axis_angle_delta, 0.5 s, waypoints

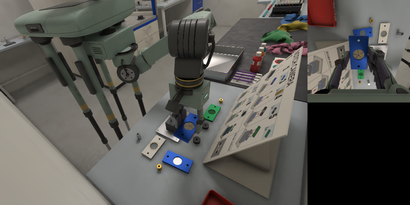R 616 -238 178, -1 1 -100, -99 17 2, 47. Base. Camera 722 -529 532, -46 62 -64, 86 48 -16

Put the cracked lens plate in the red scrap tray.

position: 8.4 -10.1 -5.6; rotation: -0.12 -0.37 -0.92 2.1; gripper: 3.8
base: 0.0 0.0 0.0
